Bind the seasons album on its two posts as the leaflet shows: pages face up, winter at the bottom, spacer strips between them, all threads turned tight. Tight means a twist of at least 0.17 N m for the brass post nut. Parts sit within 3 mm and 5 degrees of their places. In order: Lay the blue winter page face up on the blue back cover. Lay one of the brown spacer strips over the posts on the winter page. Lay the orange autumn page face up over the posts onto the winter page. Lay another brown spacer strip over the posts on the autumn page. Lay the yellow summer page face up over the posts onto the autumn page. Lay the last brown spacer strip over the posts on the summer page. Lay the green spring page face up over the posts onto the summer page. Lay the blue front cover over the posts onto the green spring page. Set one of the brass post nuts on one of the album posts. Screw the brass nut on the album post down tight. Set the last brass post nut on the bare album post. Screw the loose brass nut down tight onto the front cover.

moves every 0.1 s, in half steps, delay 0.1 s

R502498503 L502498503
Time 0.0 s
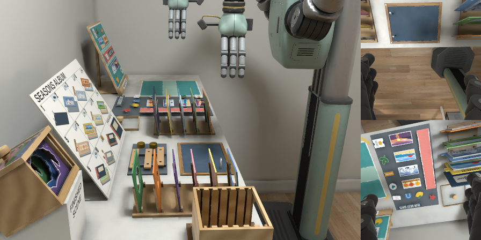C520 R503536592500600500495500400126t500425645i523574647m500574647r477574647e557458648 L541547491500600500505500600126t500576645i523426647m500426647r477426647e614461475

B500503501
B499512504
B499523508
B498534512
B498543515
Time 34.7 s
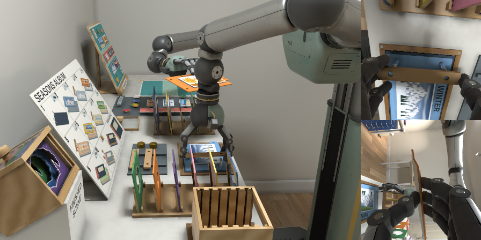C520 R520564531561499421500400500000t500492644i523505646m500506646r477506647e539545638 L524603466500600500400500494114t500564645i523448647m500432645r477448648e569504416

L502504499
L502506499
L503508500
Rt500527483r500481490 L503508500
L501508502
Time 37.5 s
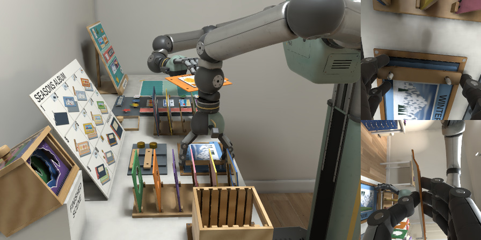C520 R520563531561499421500400500000t500492644i523505646m500506646r477506646e539545638 L524608465500600500400500492121t500568645i523446647m500429645r477445648e569506416

L504424499501512502500i500487499m500493497r500484498
L502412503501522504500t500506499i500487498m500494497r500488498e522446499
Ri500479488m500483491 L500406507502532506500m500497498r500492498e524434505
L500402510502536506500e525440504
L498402511504538505500m500502501e526438508
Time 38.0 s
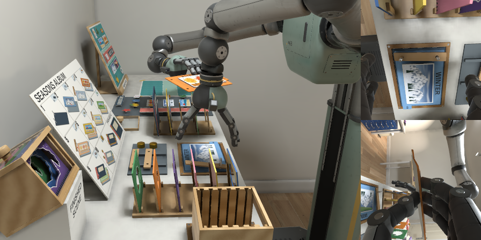C520 R520563531562499421500400500000t500492644i523505646m500506646r477506646e539545638 L524588465496600501400496509126t500577644i523425646m500419643r477425646e575495414

L497402510504540505500e527442510
L497406512502538506500m500503502e523452511
L494418526502536506500m500503502e514448522
L490434541502534506500e501448532
L484456563502532503500e479462540
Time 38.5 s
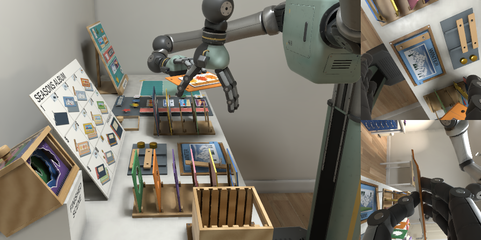C520 R520563530562499421500400500000t500492644i523505646m500506646r477506646e539545638 L523563469492599506411490544126t500578644i523424645m500422644r477424646e583479417

L478476582502530503500e461474548
L477488591504528505500
L478488592504528505500
L478488590504528505500
L481490583504526505500
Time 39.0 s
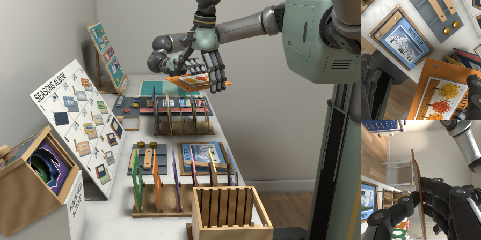C520 R520563531562499421500400500000t500492644i523505646m500506646r477506646e539545638 L517555491490599510427486567126t500578644i523424646m500423645r477424646e574472429

L486492562502518503500
L492494540501512502500
L497496520501506502500
hold
hold
